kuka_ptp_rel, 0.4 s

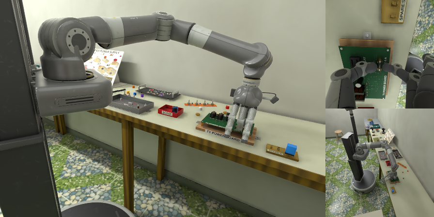R joints -19 78 -74 86 50 89 65, 640 -234 850, 0 0 -100, -90 -44 0, 13, tips 0 -19 157, 30 116 164, 0 17 160, -30 116 164. Torso joints 766. Camera -12 -619 1171, 52 78 -36, 84 -54 5

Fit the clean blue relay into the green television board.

PTP_REL {A1 1.35, A2 -1.97, A3 -0.75, A4 -1.32, A5 -2.93, A6 1.78, A7 -0.18}
GRIP(12.9)
SET_index({index_x 0.0, index_y 3.5, index_z -2.5})
SET_ring({ring_x 0.0, ring_y 3.4, ring_z -2.7})
